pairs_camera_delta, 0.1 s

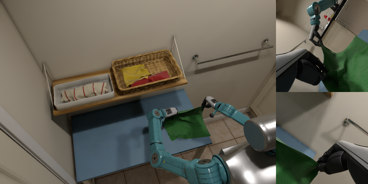R 465 96 1465, -19 40 90, -25 -90 34, 0, tips 15 46 124, 22 51 126, 5 47 125. L 243 156 1442, 25 25 93, -87 49 11, 0, tips 15 -45 122, 22 -54 125, 3 -51 123. Base. Camera 1386, -3 -61 -79

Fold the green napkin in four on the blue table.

R: position x=+6 y=+1 z=-28 rotation rx=-1.7 ry=+1.5 rz=-0.4 thumb thumb_x=+6 thumb_y=+35 thumb_z=-21 index index_x=-5 index_y=-27 index_z=-15 middle middle_x=+0 middle_y=-11 middle_z=-7 | L: position x=+7 y=+1 z=-27 rotation rx=-1.4 ry=+0.7 rz=-0.6 thumb thumb_x=+5 thumb_y=-29 thumb_z=-17 index index_x=-3 index_y=+23 index_z=-12 middle middle_x=+1 middle_y=+7 middle_z=-4 | base forward=+0 left=+0 turn_left=+0.0
